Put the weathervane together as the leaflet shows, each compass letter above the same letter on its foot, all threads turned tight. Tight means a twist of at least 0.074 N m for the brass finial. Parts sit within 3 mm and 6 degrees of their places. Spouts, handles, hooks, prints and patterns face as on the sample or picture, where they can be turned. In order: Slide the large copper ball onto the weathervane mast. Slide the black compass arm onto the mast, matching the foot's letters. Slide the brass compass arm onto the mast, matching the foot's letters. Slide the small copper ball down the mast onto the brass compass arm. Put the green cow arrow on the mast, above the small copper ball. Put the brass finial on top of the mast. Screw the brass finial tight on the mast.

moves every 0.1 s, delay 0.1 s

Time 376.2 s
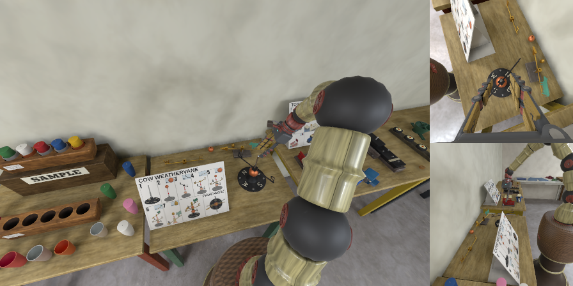C547 R564671396458591503505499600044e562545316

R462503505500468501500
R461505505500469501500
R460506505500469501500
R459507505500469500500
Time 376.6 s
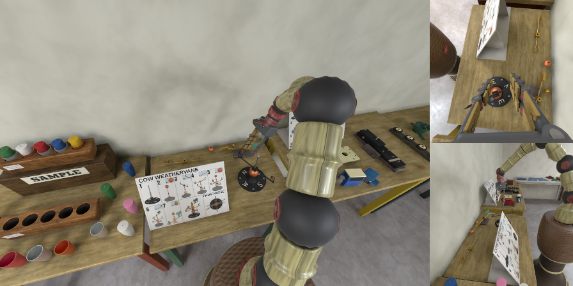C547 R548672400462591481455500589044e554552328

R458509505500469500500
R458510505501469500500
R459511505501470500500
R459512505500470500500
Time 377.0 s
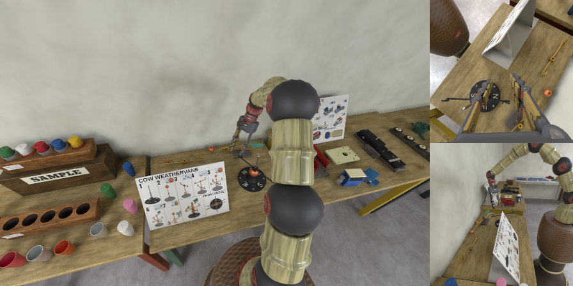C547 R531677403475591467420500561044e543559337

R459513506500470501500
R459513506500470501500
R460513506501470500500
R461514506501469500500
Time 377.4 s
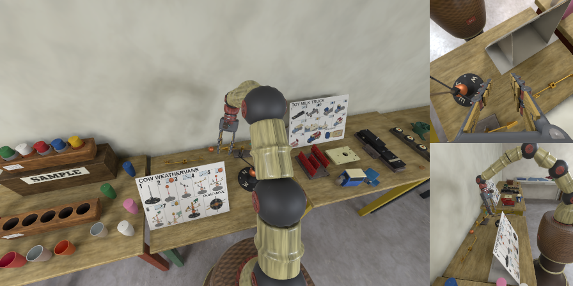C547 R517682406489591459404500526044e533566343

R462515507500469500500
R463516507500469500500
R464517508501470501500
R465517509501470501500
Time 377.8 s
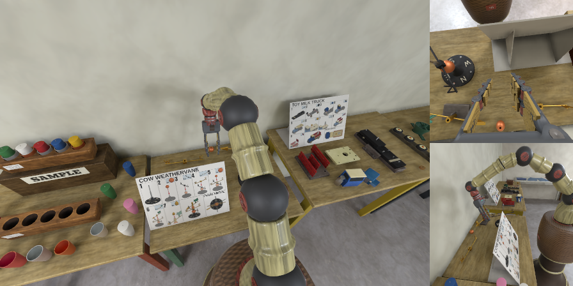C547 R499690410510590459403500476044e515578349

R466518510500469500500
R466519510500469500500
R467520511501469501500
R467519512501469501500
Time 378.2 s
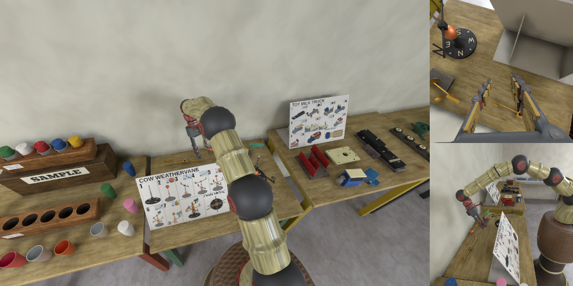C547 R485698415527590466423499436044e502589351

R467519513501469500500
R467520513501469500500
R467522514501470501500
R467523514501470501500
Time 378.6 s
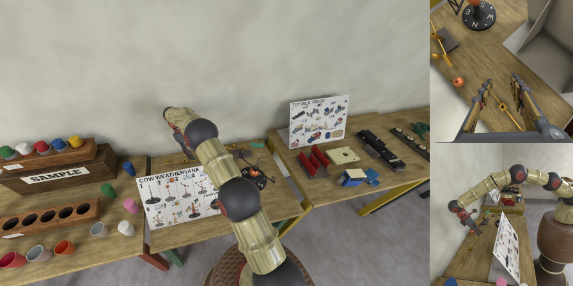C547 R473705421538590479453499412044e493598351

R469525514501471501500
R471527513501472501500
R477528511501477501500
R484528509501483500500
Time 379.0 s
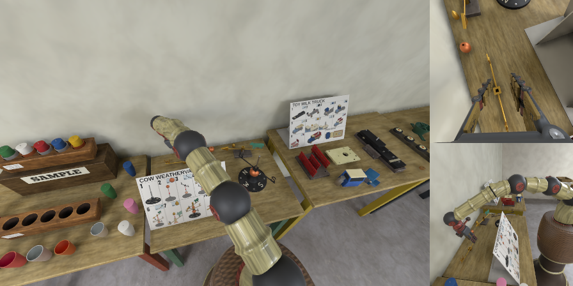C547 R459716427543590496493499400044e483610349

R492523506501489501500
R498518503501495501500
R501509501501498501500
R502505499
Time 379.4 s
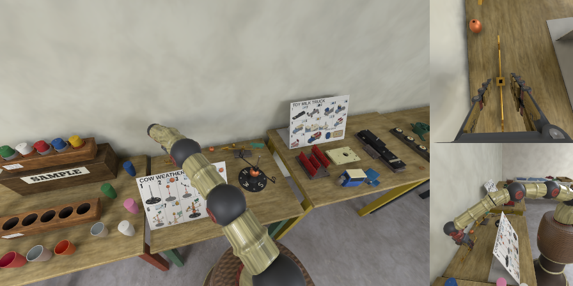C547 R454728430543590504511499401044e480619349

R502501499
hold
hold
hold
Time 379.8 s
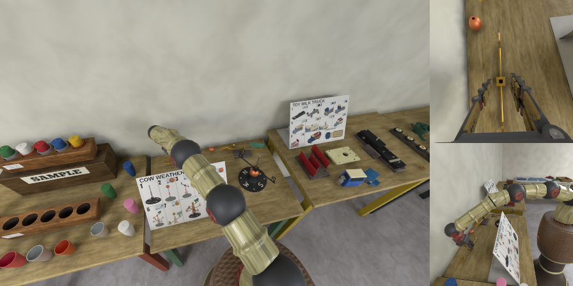C547 R454729431542591505512500401044e480619349

hold
hold
hold
R504497499
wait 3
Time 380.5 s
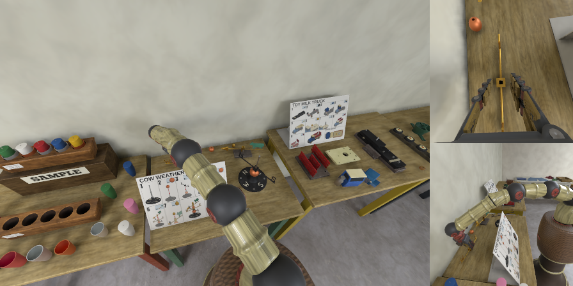C547 R455729431542591505512500401044e480619349

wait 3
R502503500
R502508500
R503511500
R502509500500500500470
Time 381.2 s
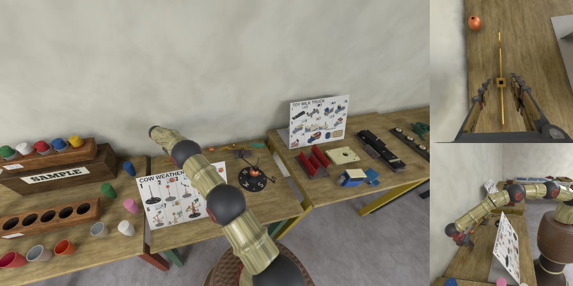C547 R455731431542591505512500401044e480621350

R502506499
R502503498
hold
hold
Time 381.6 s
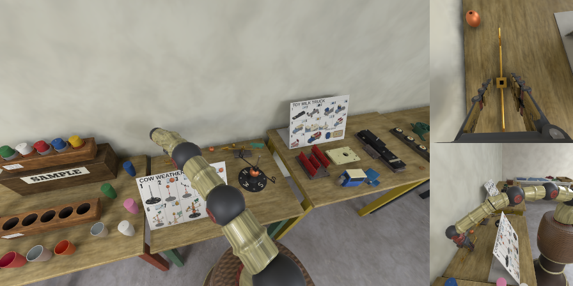C547 R455734431542590504512499401044e480623350

R501498499
hold
hold
hold
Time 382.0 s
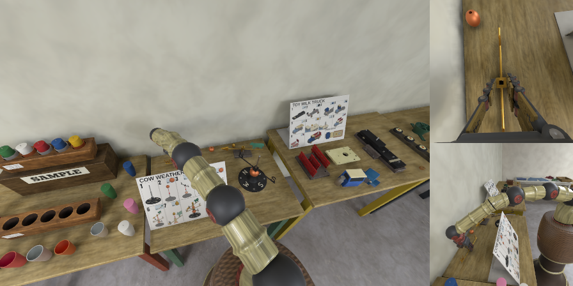C547 R455734431542590504512499401025e480624350

hold
hold
R502490499
R504481498
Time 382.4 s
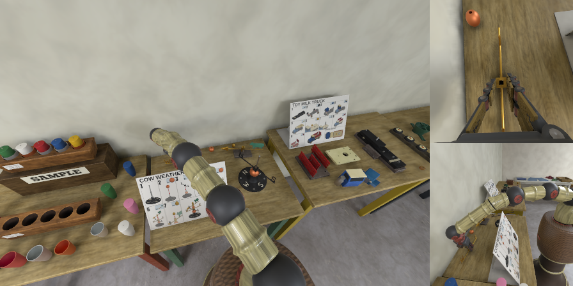C547 R455734431542590504512499401025e480623350

R511466496501498501500
R521456492500497501500
R532449488500496502500
R541450485499495501500
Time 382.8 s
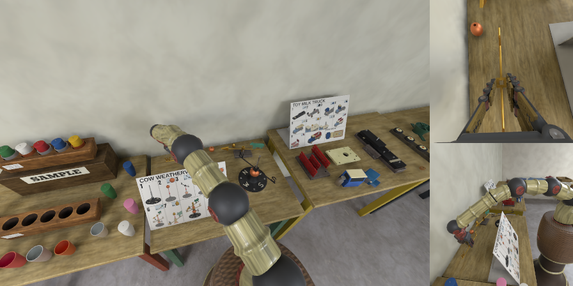C547 R459723429541591507514501401025e483608348

R546451484499494501500
R549452484499493501500
R551453483499493501500
R553453482498493501500
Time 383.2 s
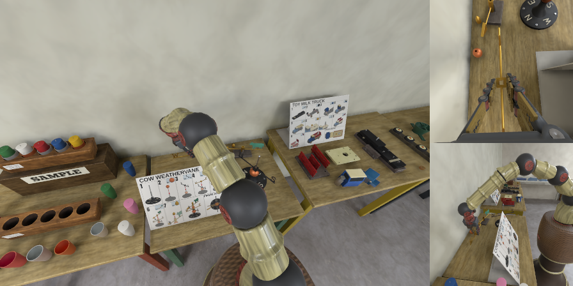C547 R479702422538592511525501403025e498574338

R554454481498493501500
R555456481499492501500
R556457481499492501500
R557457481499492501500
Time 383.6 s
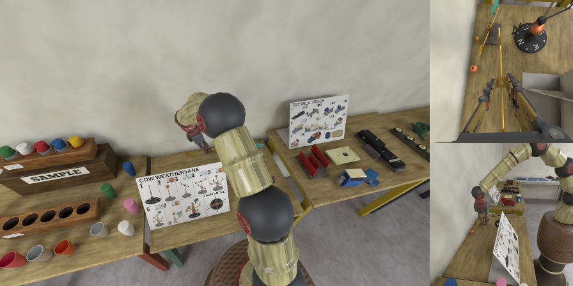C547 R497686415534593513534501406025e510559328

R557458480499492500500
R557460479499491500500
R558464478499490499500
R560469477499490498500
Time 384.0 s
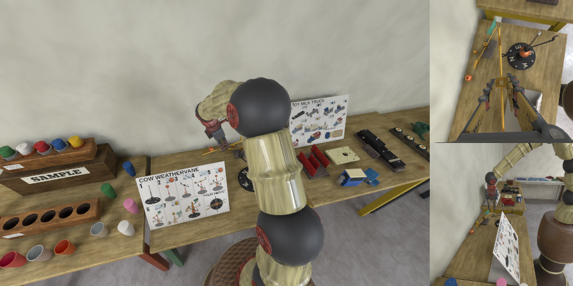C547 R523668405530594517547501412025e528541308

R562482476500490497500
R562496476502490497500
R555509478502491496500
R545515481502492496500
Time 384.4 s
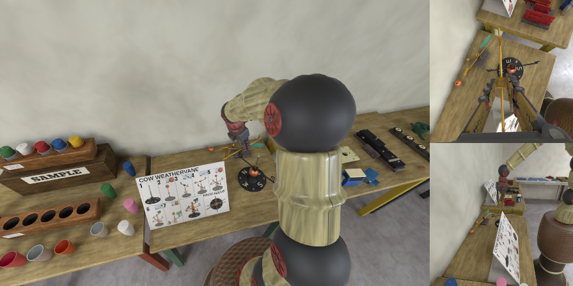C547 R544662396530593522558501419025e536535298

R532516487502494496500
R521513491501496497500
R512507495501498498500
R508504497
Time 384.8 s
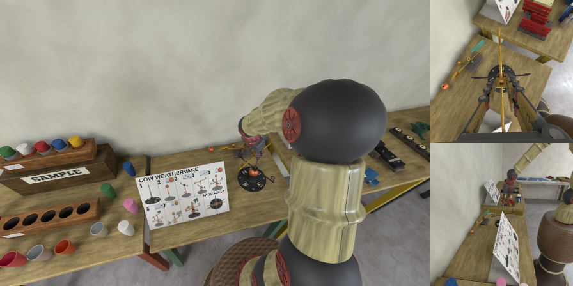C547 R559669390532591527566500425025e540535294

R504501498
hold
R500498499
hold
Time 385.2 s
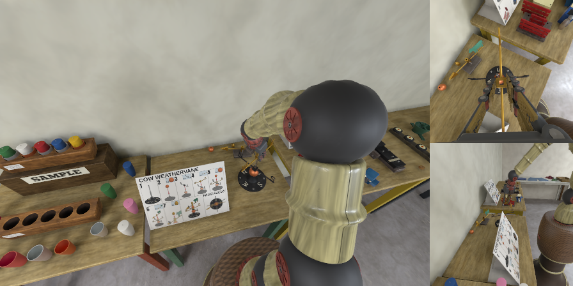C547 R560670389532591528566500425025e540535294

hold
hold
hold
R499499499
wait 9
R504499507
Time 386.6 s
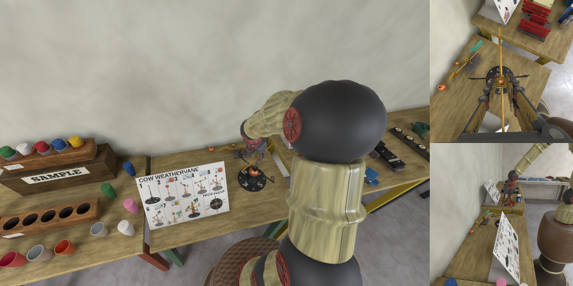C547 R560671389532591528566500425025e540535294

R507500515
R508503517
R507504513
R504505505
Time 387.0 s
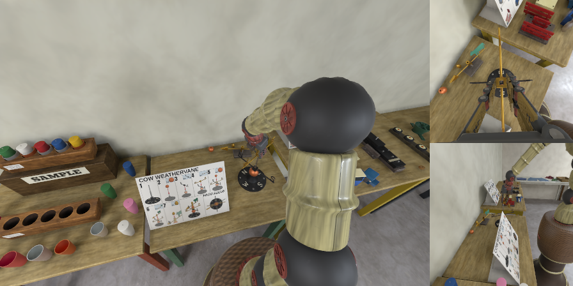C547 R562672395532591527566499425025e541537299

R501505500
R499512498
R499520498
R500532499
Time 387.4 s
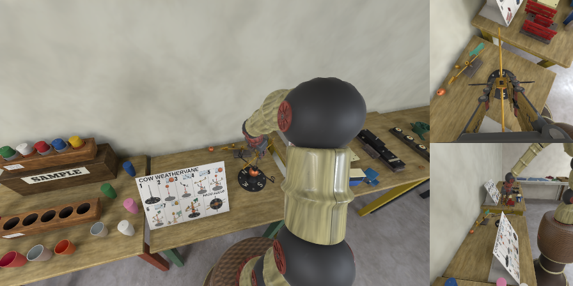C547 R563676396532591528566500425025e541538302

R500538499
R500537499
R500529498
R500522498
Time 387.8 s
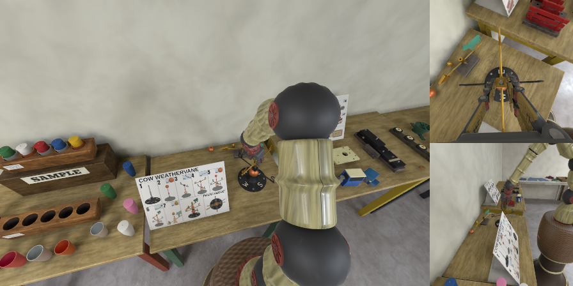C547 R563692395532591527566499425025e541545311

R500517498
R500515498
R500514499501499500516
R500510499
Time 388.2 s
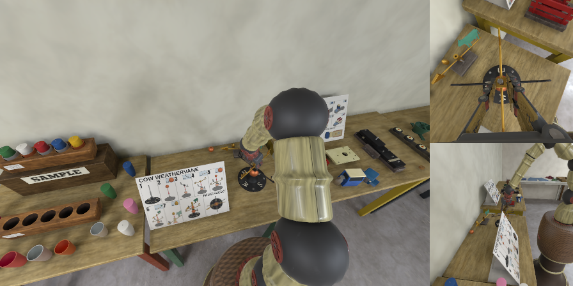C547 R563700395532591528566500425025e541550316

R500505499500500500500
hold
R500500498
hold
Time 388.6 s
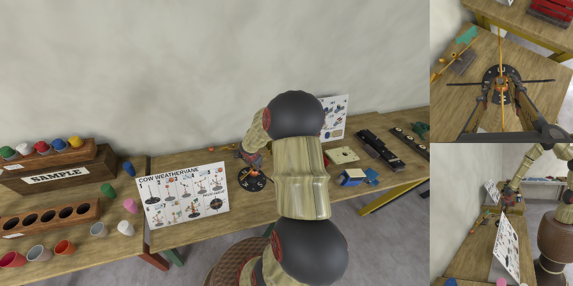C547 R563702395532591528566500425035e541553317

hold
hold
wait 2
R497492496
R493484493
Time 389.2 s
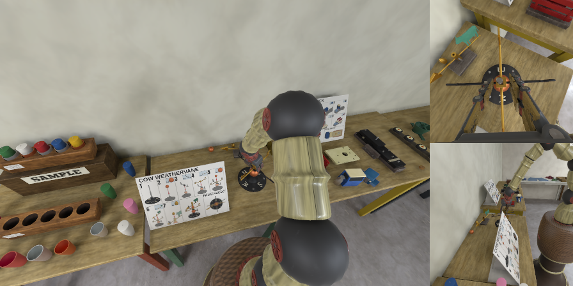C547 R563702395532591528566500425041e541553317

R486472488
R479466483
R470466488500498500500
R464474496500497499519
